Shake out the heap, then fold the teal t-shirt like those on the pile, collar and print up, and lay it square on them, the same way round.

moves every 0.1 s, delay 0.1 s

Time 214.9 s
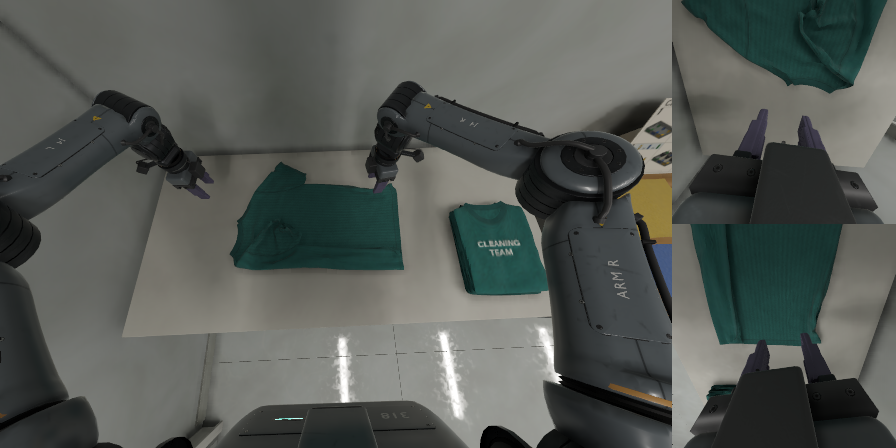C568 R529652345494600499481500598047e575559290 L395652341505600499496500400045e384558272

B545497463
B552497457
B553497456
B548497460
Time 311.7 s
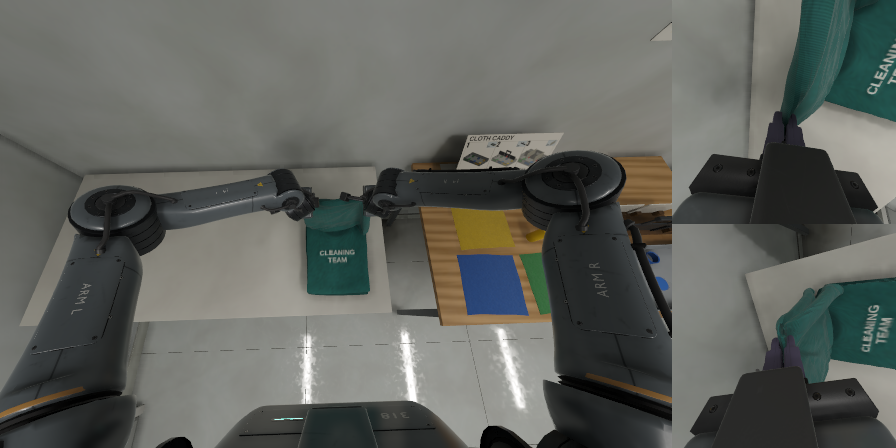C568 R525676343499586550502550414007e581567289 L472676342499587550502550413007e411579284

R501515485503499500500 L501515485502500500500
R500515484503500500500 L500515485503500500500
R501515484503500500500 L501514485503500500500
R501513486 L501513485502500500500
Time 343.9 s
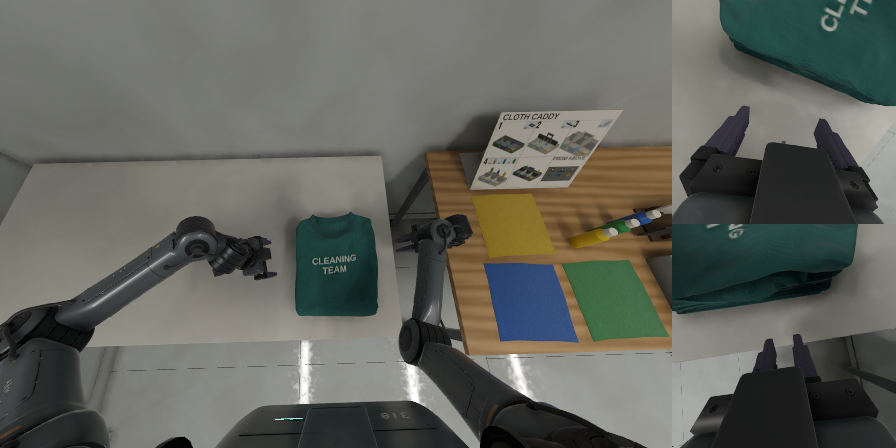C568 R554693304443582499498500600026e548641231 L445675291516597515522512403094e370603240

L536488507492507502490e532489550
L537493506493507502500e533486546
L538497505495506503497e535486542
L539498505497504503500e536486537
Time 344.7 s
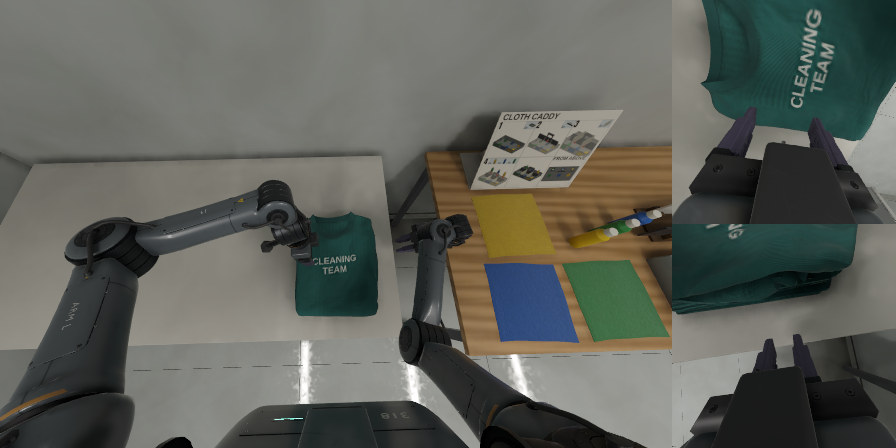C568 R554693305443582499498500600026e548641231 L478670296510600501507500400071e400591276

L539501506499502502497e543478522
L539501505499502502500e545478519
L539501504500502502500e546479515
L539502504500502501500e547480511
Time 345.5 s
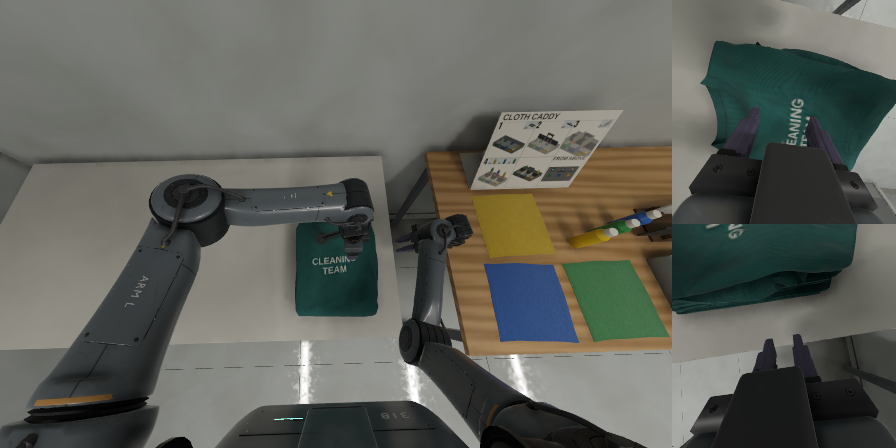C568 R554693305443582499498500600026e548641231 L512673300505600500501500400068e440577288

L529523502
L518527501
L508529500
L502524500
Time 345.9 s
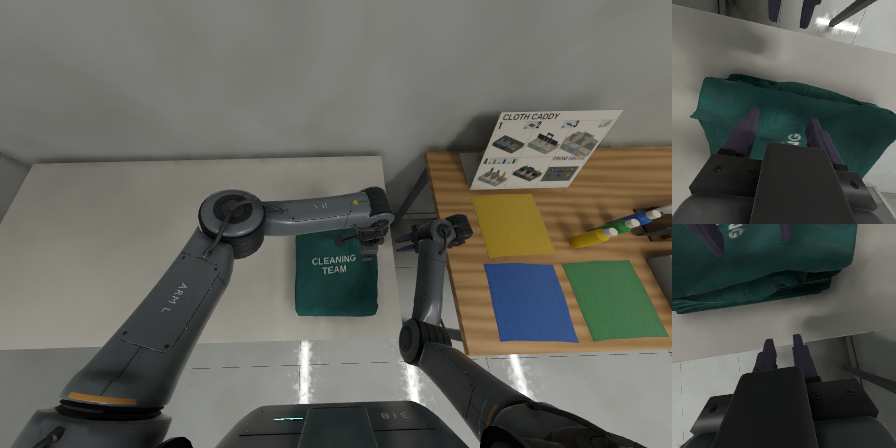C568 R554693304443582499498500600026e548641231 L523684300505600499502499400068e454583285

L500516500
L500508501501500500497
hold
hold
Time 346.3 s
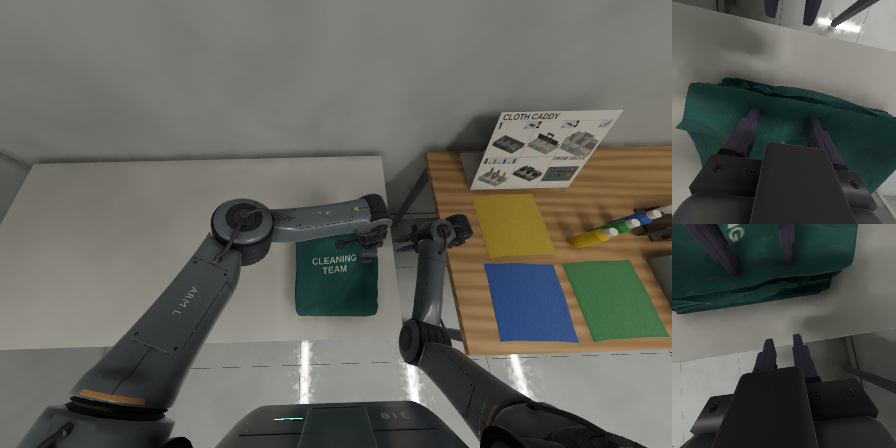C568 R554693304443582499498500600026e548641231 L523690300505600500501500400068e456588283

L499500500500500500496
L499500500500500500508
hold
hold
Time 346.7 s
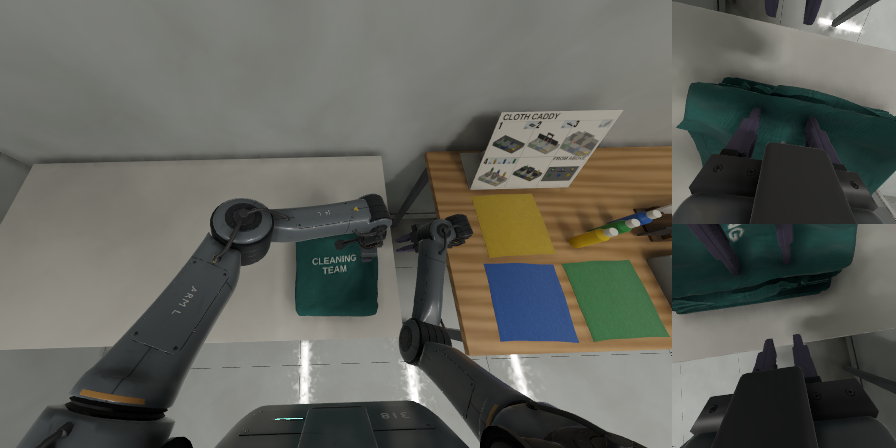C568 R554693305443582499498500600026e548641231 L523690300505600501501500400064e456588283

L500502500
L500504500
L500505499499500500500
L500506500
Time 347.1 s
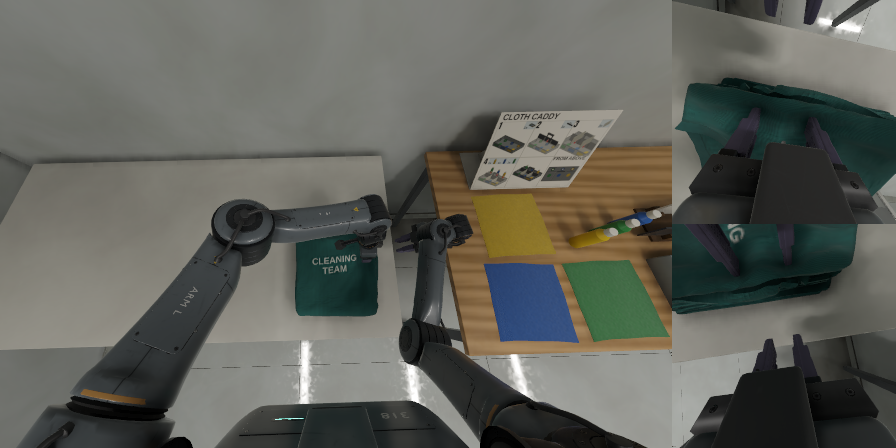C568 R554693305443582499498500600026e548641231 L523691300505600500501500400065e456588283

L500507500
L500508499
L499499499
L499499499
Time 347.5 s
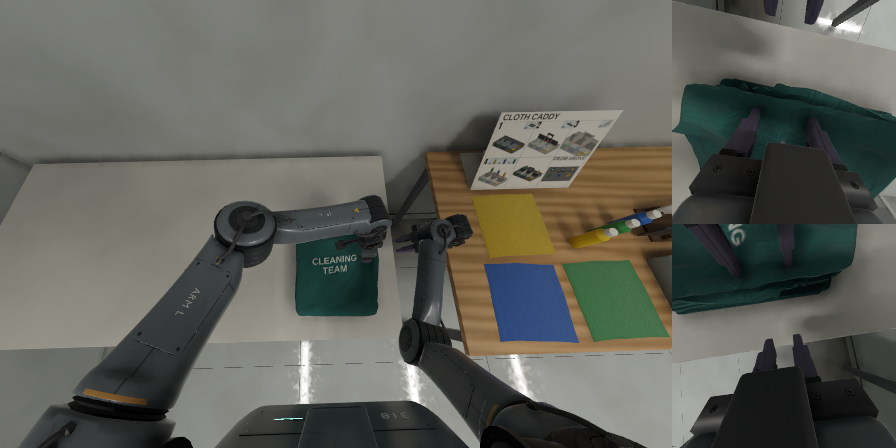C568 R554693305443582499498500600026e548641231 L523691300505600500501500400065e457589282

hold
hold
hold
hold
L499494500
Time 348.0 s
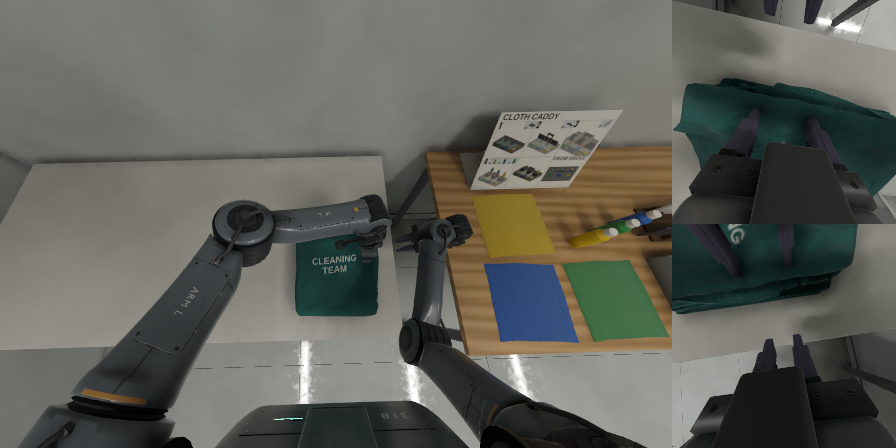C568 R554693305443582499498500600026e548641231 L523691300505600500501500400065e457589282

L499486500
L497477500500499500500
L495471500
L485476502
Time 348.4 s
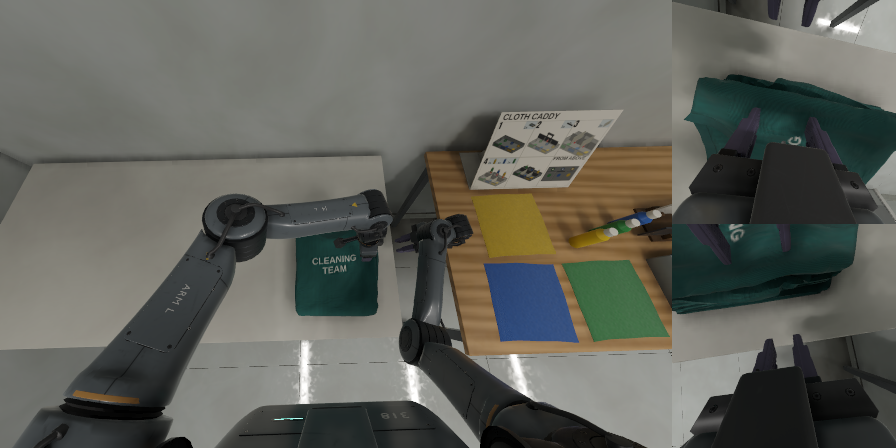C568 R554693304443582499498500600026e548641231 L522683300505600500502500400066e454586284

L474485502
L467492502
L467495503
L467497504e469492503
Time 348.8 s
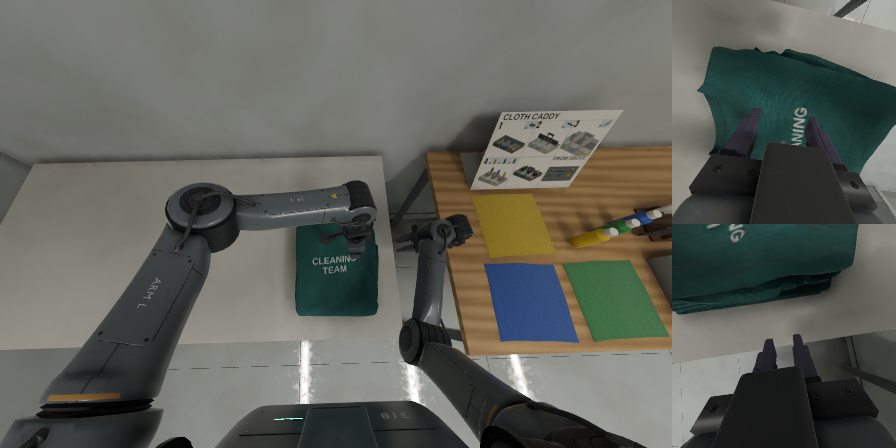C568 R554693304443582499498500600026e548641231 L511677301505600500502500400066e443582287

L467499504
L469499503
L473499502
L480500502
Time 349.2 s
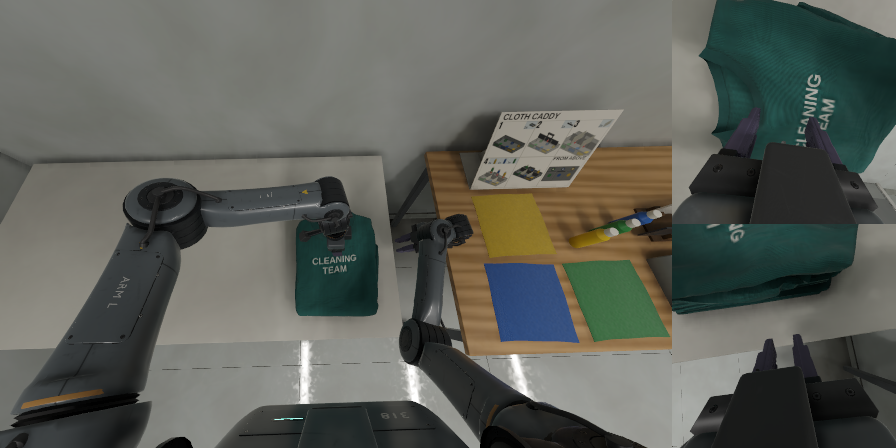C568 R554693304443582499498500600026e548641231 L497676303505600500502500400066e429579288

L487501502
L494500501
L498500500
hold
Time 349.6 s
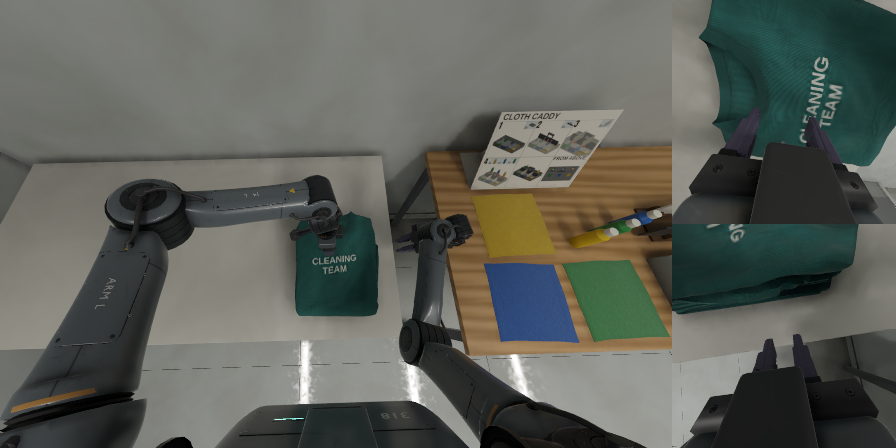C568 R554693304443582499498500600026e548641231 L492676304505600500502500400066e423579287

hold
L500504500
L499508501
L499513501
L499516502
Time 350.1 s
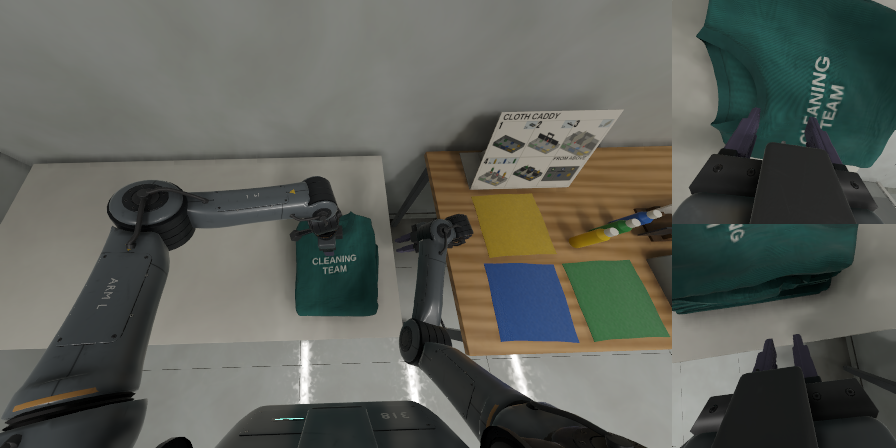C568 R554693304443582499498500600026e548641231 L492678304505600500502500400066e423580287

L498517501
L498516501
L498513501
L499508501
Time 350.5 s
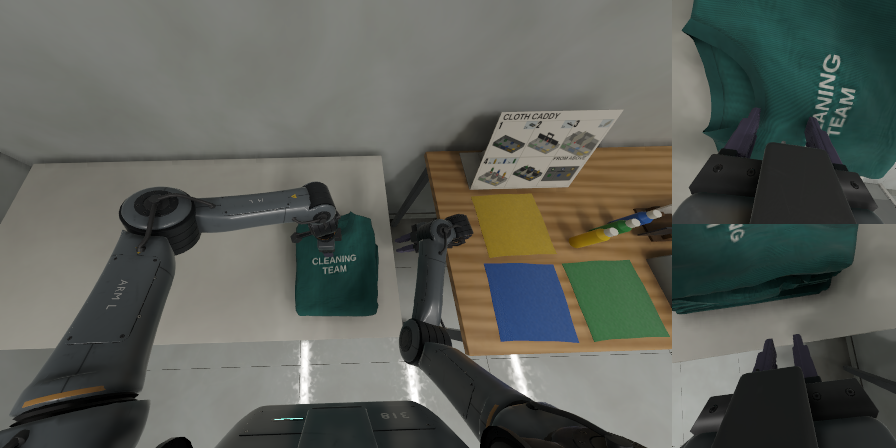C568 R554693304443582499498500600026e548641231 L491685304505600500502500400066e424583286

L500503501
hold
hold
L500501500
L500503500
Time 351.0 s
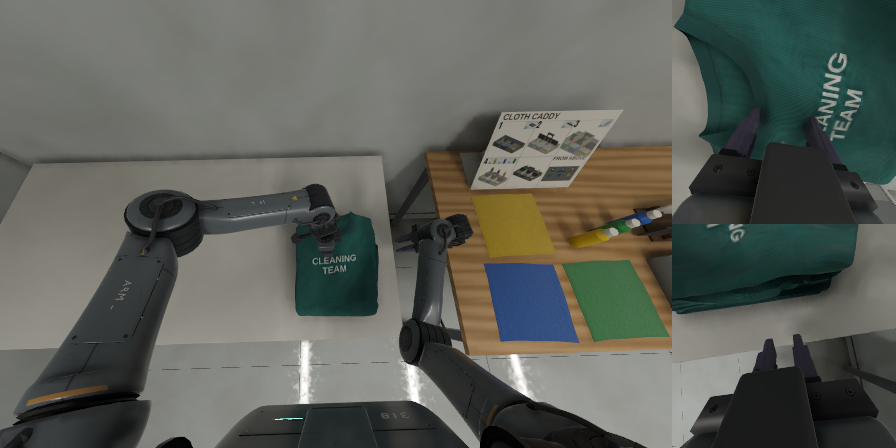C568 R554693304443582499498500600026e548641231 L491687305505600500502500400066e425585286

L500505500
L500505500
L500505499
L500505499
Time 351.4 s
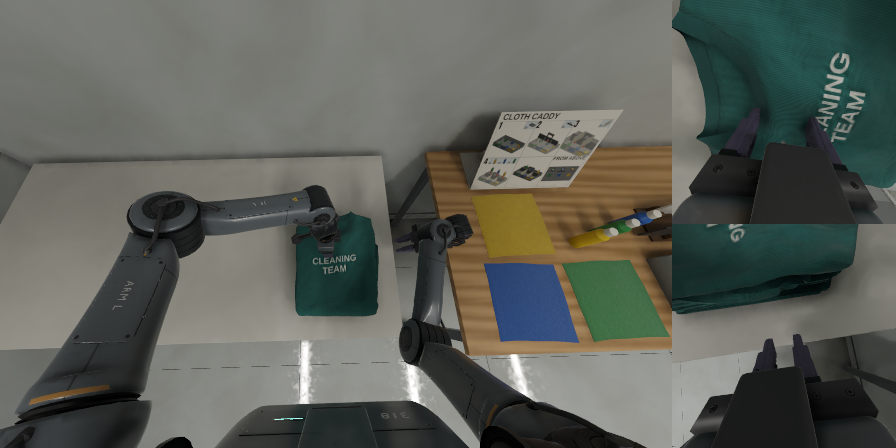C568 R554693304443582499498500600026e548641231 L491689305505600500502500400066e425586286

L500506500
L500506500
L501506500
L501506499
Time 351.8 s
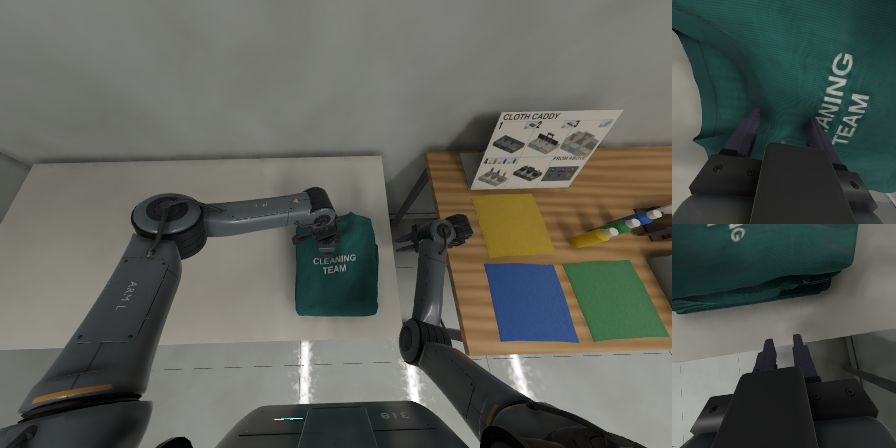C568 R554693305443582499498500600026e548641231 L491691305505600500502500400066e426587285

L500506499
L500500500
hold
hold
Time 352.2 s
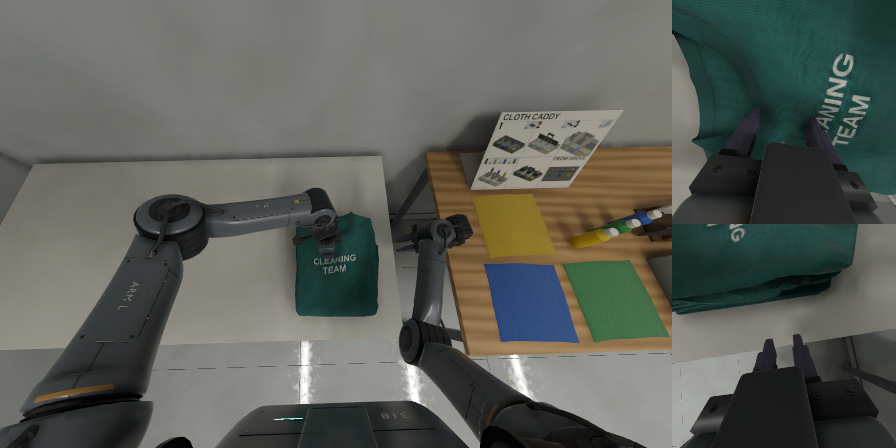C568 R554693305443582499498500600026e548641231 L491691305505600500502500400066e426587285

hold
hold
hold
L500493499
L500484499
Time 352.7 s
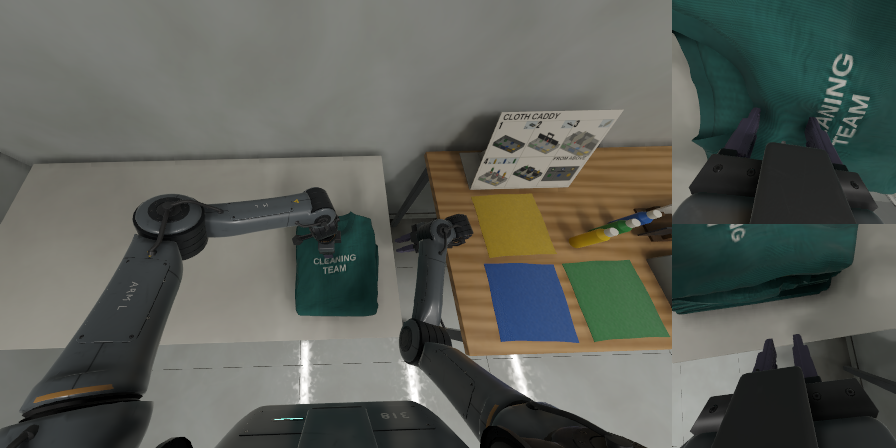C568 R554693305443582499498500600026e548641231 L491691305505600500502500400066e426587285

L499474500
L496468499500500499505
L490467498500500498500
L484471495500498498509
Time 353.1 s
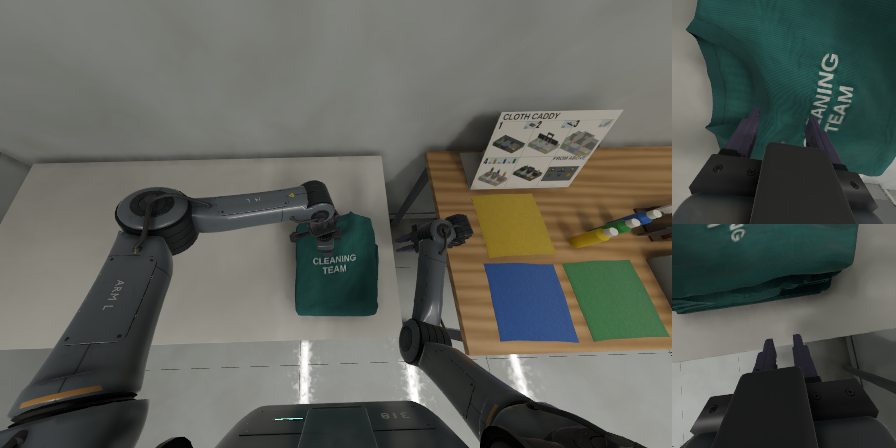C568 R554693304443582499498500600026e548641231 L490681304506600500502500400066e422582286

L477477493500497498500
L471483491500497497513e463487491
L468487490500498497500
L467490490500498498504
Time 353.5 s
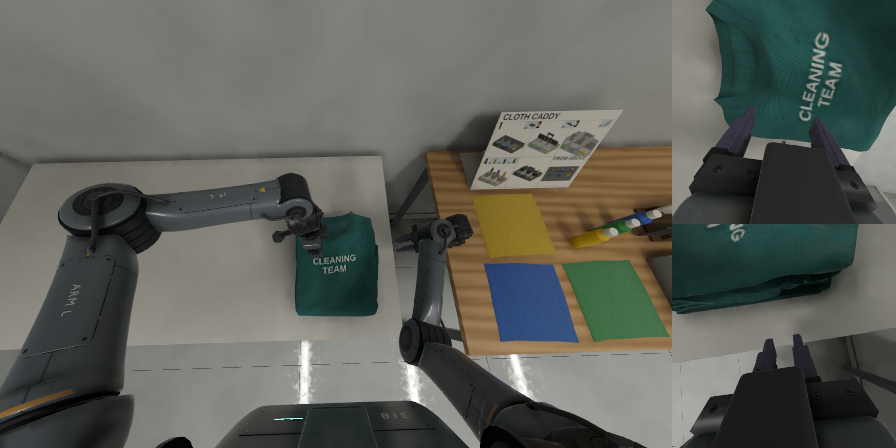C568 R554693304443582499498500600026e548641231 L481670302510600501506500400079e408576284

L467492490500498498500
L466492490500498498503
L466493491500497498500
L466493491500496497503
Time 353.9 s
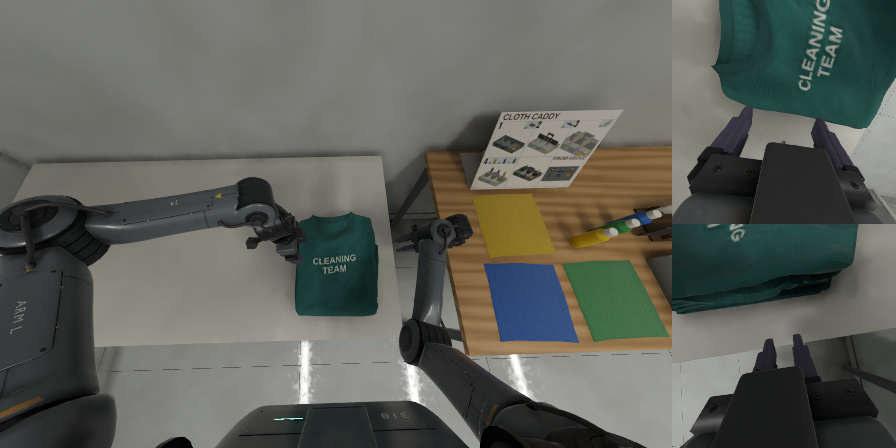C568 R554693304443582499498500600026e548641231 L466666297513599502509501400086e391573276

L466494490500495497500
L466494489500494498500
L467495489500494498500e470492470
L467495490500494498504
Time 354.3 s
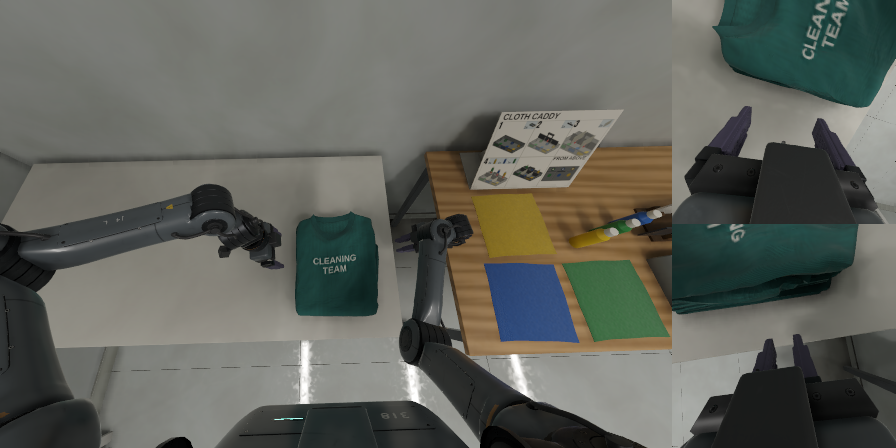C568 R554693304443582499498500600026e548641231 L451663293517599503516500401089e375571264

L468496491500494498500
L472498492500495498500
L479499494500496498500
L487499496501497499500
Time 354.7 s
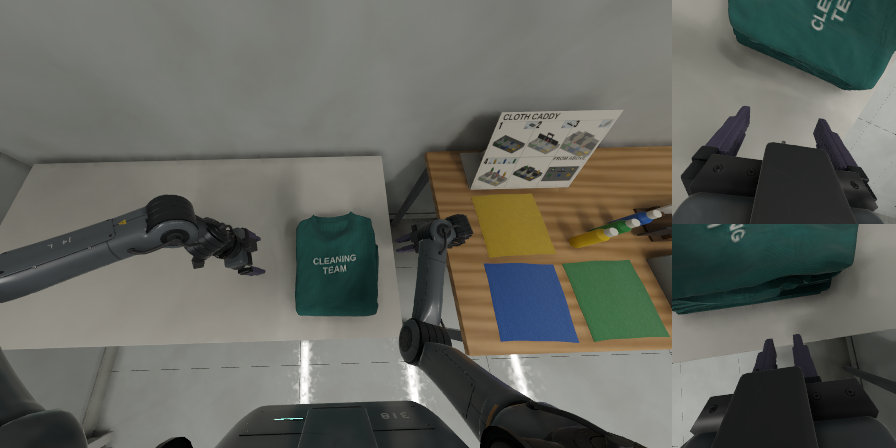C568 R554693304443582499498500600026e548641231 L437662289519598505525500403093e364569250

L494500498
hold
hold
hold
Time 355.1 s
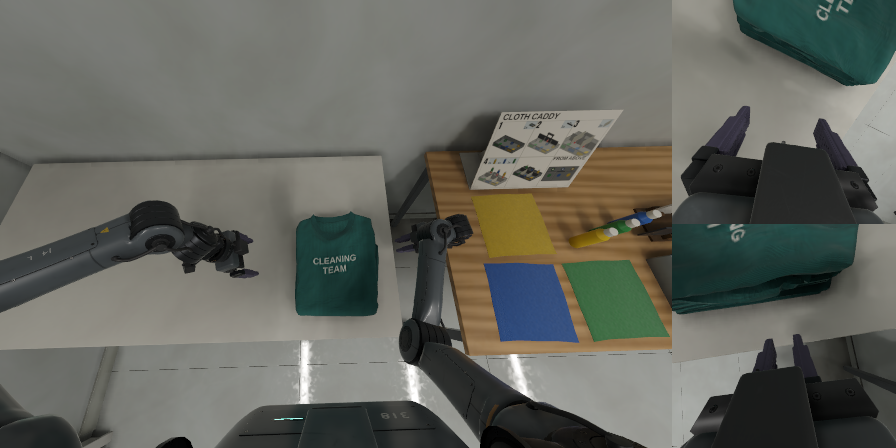C568 R554693304443582499498500600026e548641231 L433662288520598506527501404093e361569246

R500499500 L500498500
R500495500e500496500 L500495500e500493501
R500489500e500489500 L500490500e500488501
R500484500e500483500 L500484501e500484500
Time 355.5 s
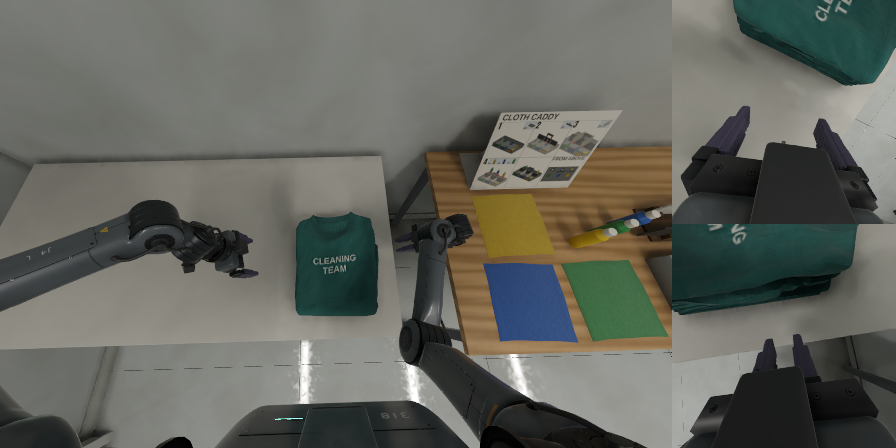C568 R554692304443582499498500600026e548642231 L433661288520598506527501404093e361569246

R500480500e500480500 L499480501e500480500
R500476500e501480499 L500476500e500477500
R500475500e499480498 L500475500e499478499
R500478500e499480499 L500478500e500480499
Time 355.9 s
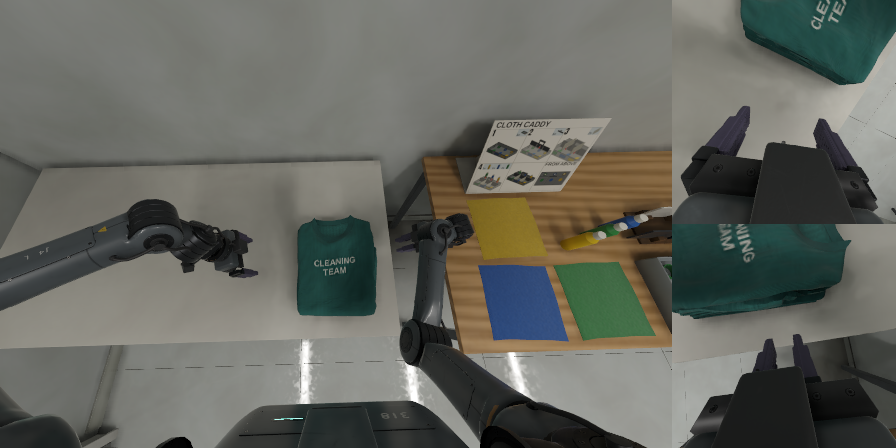C568 R554691305443582499498500600026e548643231 L433660288520598506527501404093e361569246

R500480500e500480500 L500480500e500480500
R500480500e500480500 L500480500e500480500
R500479500e499480500 L500479500e500480500
R500481500e500480500 L500480500e500480500
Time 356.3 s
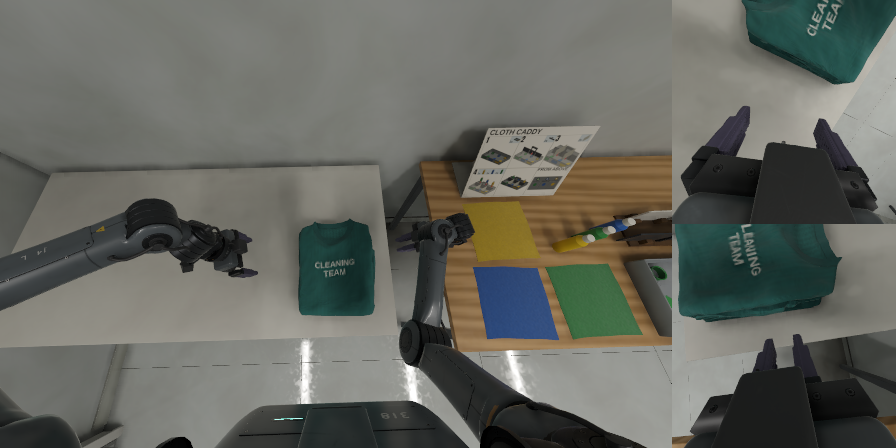C568 R554691305443582499498500600026e548643231 L433660288520598506527501404093e361569246

R500481500e500480500 L500480500e500480500
R500479500e499480500 L500480500e500480500
R500480500e500480500 L500481500e500480500
R500481500e500480500 L500481500e500480500
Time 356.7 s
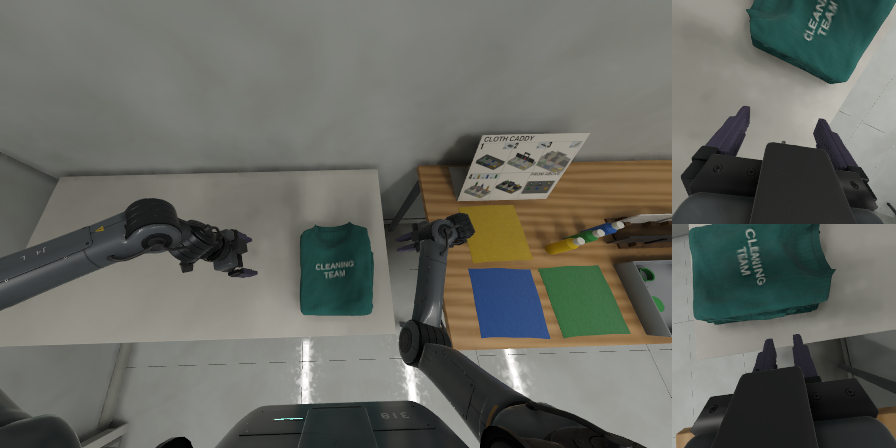C568 R554691305443582499498500600026e548643231 L433660288520598506527501404093e361569246

R500481500e500480500 L500480500e500480500
R500480500e500480500 L500480500e500480500
R500480500e500480500 L500480500e500480500
R500480500e500480500 L500481500e500480500
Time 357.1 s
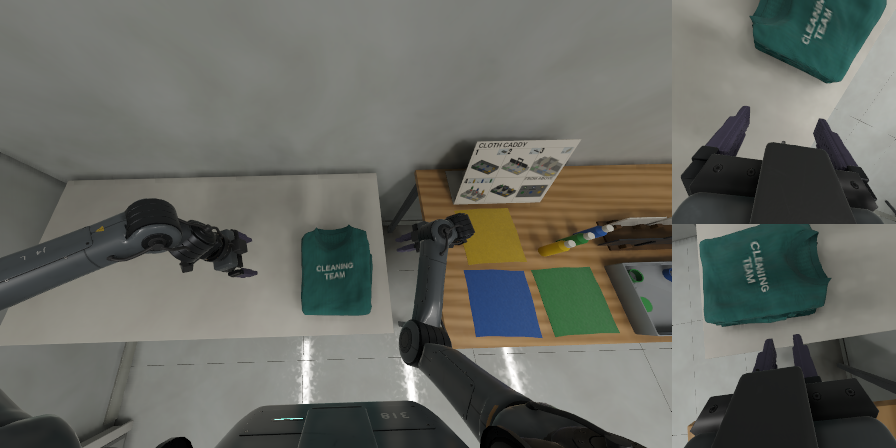C568 R554691305443582499498500600026e548643231 L433660288520598506527501404093e361569246

R500481500e501480500 L500481500e500481500
R500481500e500480500 L500480500e500480500
R500482500e501480501 L500482500e500481501
R500486500e500479502 L500486500e501482501
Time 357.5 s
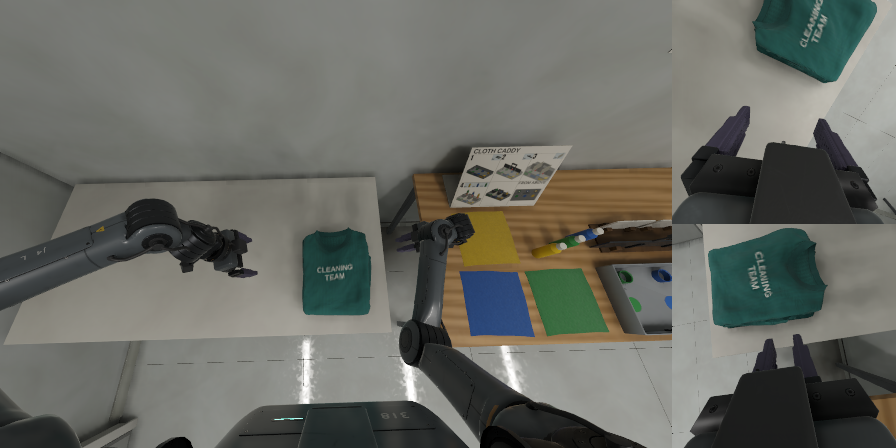C568 R554691305443582499498500600026e548643231 L433660288520598506527501404093e361569246

R500492500e499486502 L501492500e501489501
hold
hold
hold
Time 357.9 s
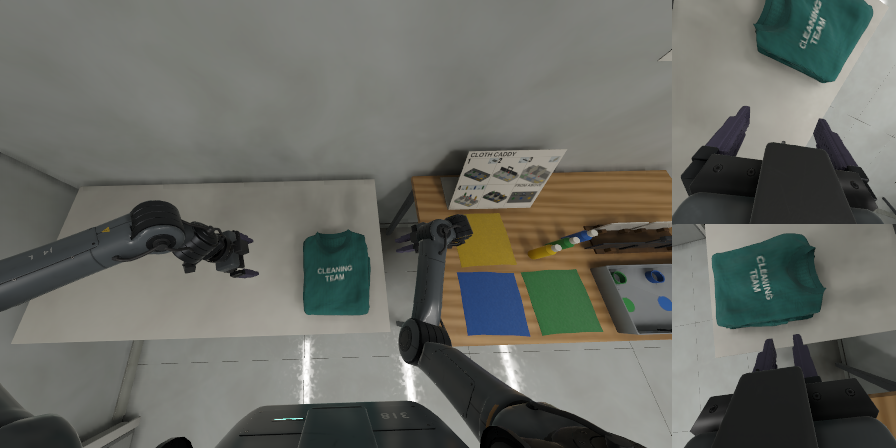C568 R554693304443582499498500600026e547641231 L433662288520598506527501404093e361568246

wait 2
R500499500500500500540
R500499500500500500540
R500500500500500500540
R500500500500500500540
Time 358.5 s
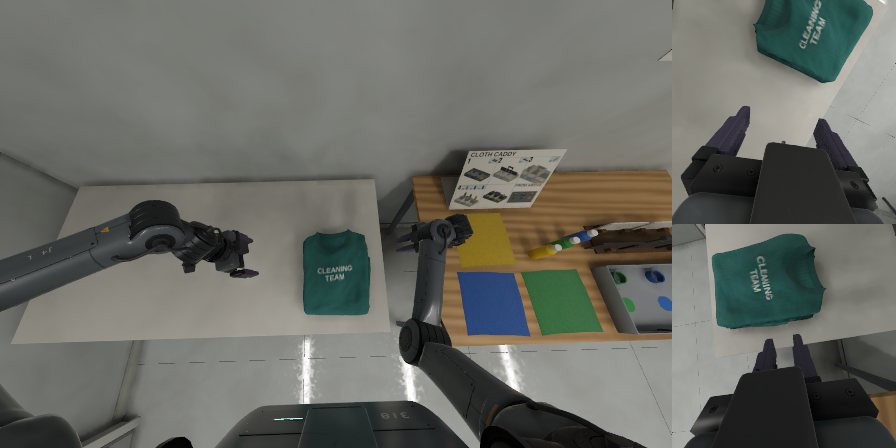C568 R554693305443582499498500600028e548641231 L433661288520598506527501404093e361568246

R500500500500500500540
R500499500500500500536
hold
R500500500
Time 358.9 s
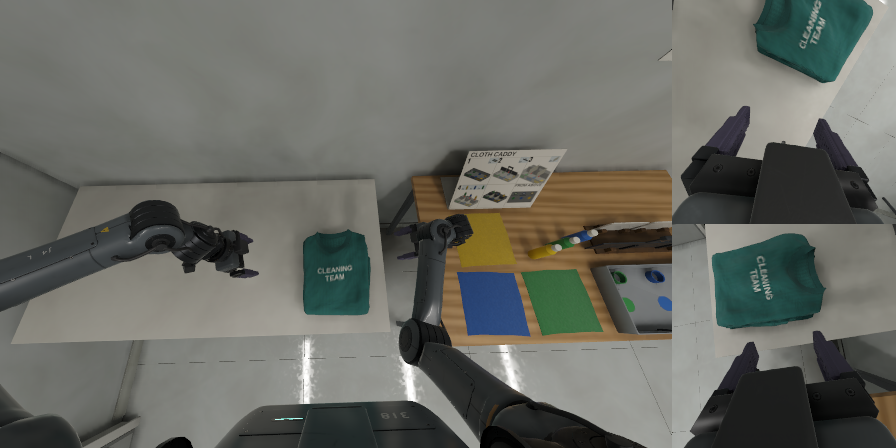C568 R554693304443582499498500600086e548641231 L433661288520598506527501404093e361568246

hold
hold
hold
B495500500
B484500500
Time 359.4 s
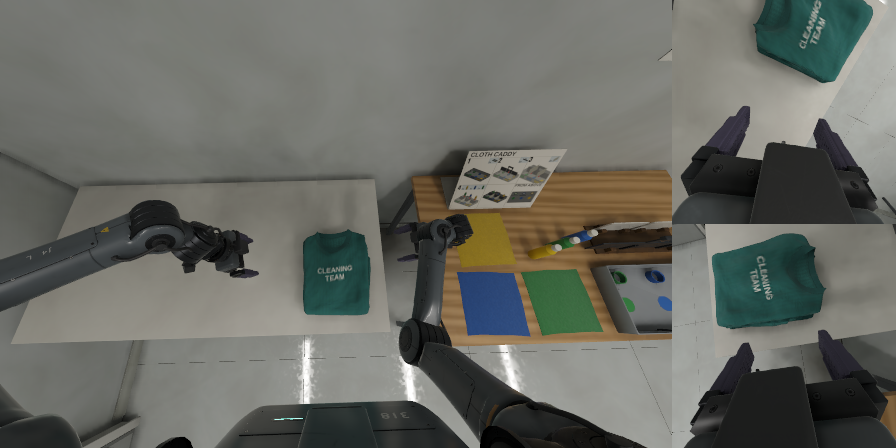C568 R554693304443582499498500600093e548641231 L433661288520598506527501404093e361568246

B470500500
B457500500
B447500500
B442500500
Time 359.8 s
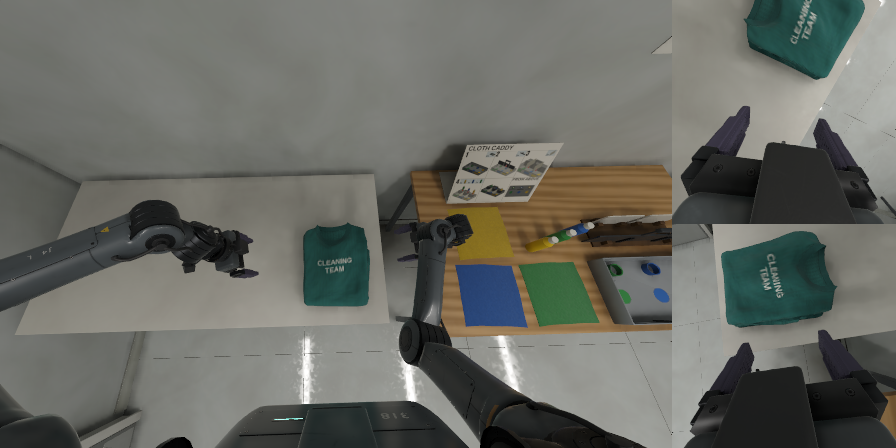C568 R554693305443582499498500600093e548641231 L433661288520598506527501404093e361568246

B441500500
B444500500
B450500500
B461500500
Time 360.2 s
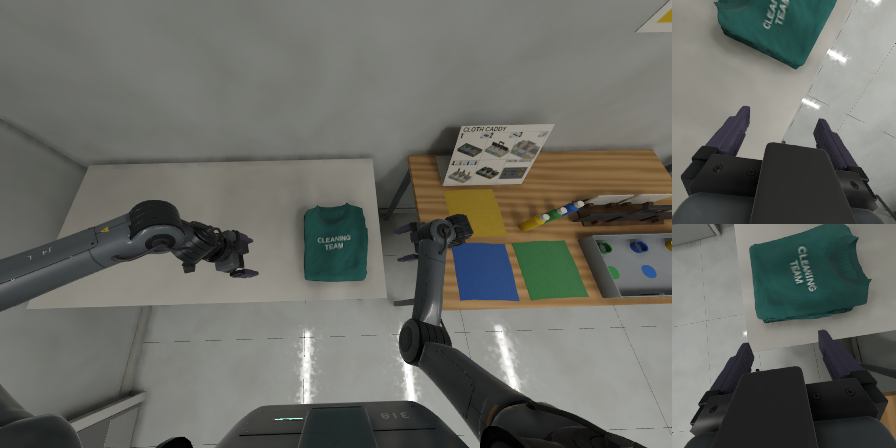C568 R554693304443582498498500600093e548641231 L433661288520598506527500404093e361568246

B473500500
B487500500
hold
hold
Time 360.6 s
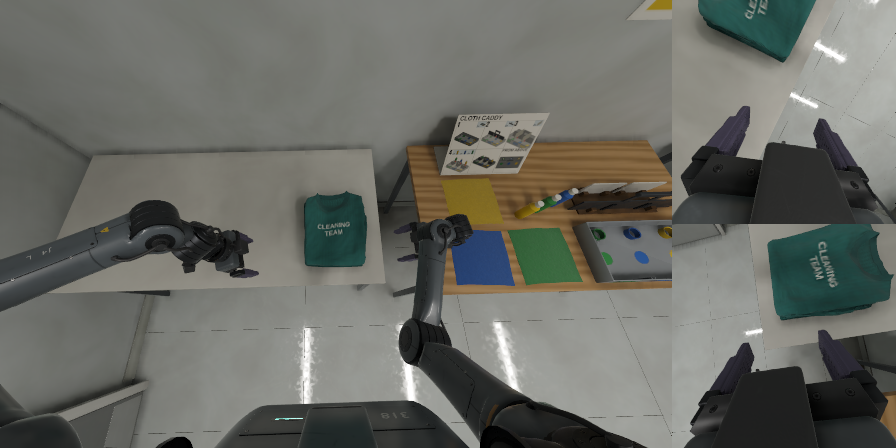C568 R554693304443582499498500600093e548641231 L433661288520598506527501404093e361568246

hold
hold
hold
hold
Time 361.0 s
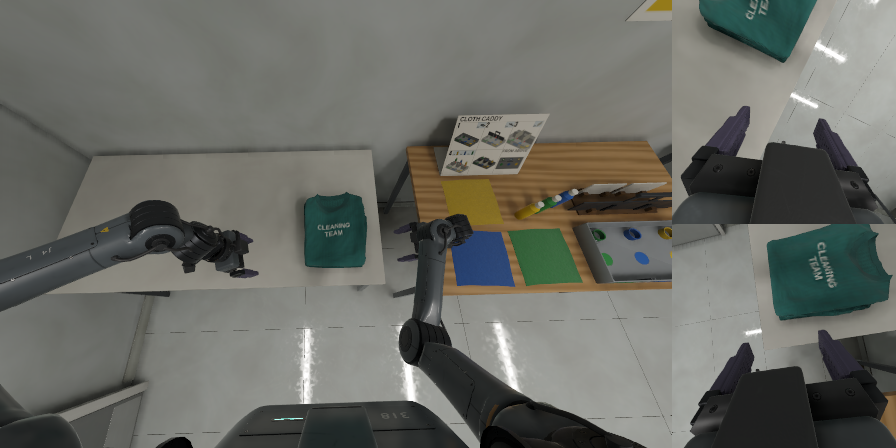C568 R554693304443582499498500600093e548641231 L433661288520598506527501404093e361568246

hold
hold
hold
hold
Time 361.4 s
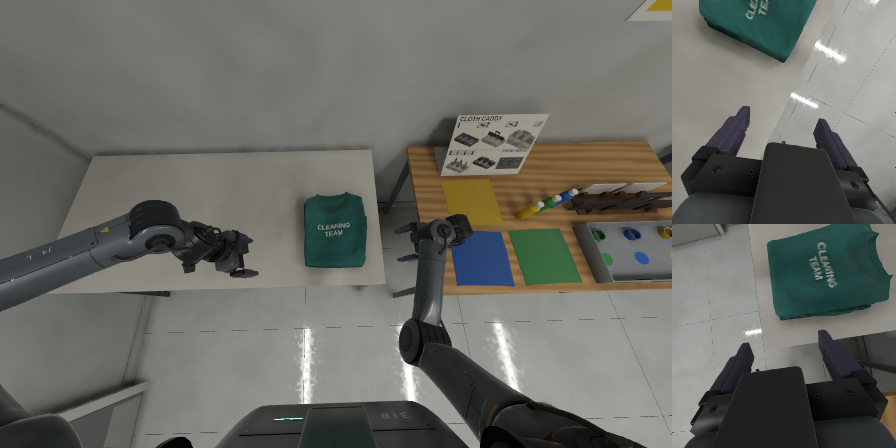C568 R554693304443582499498500600093e548641231 L433661288520598506527501404093e361568246

hold
hold
hold
hold
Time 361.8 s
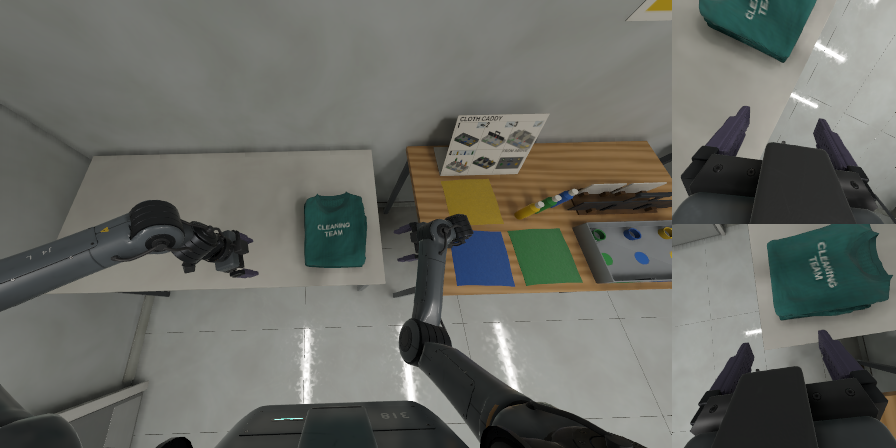C568 R554693304443582499498500600093e548641231 L433661288520598506527501404093e361568246

done
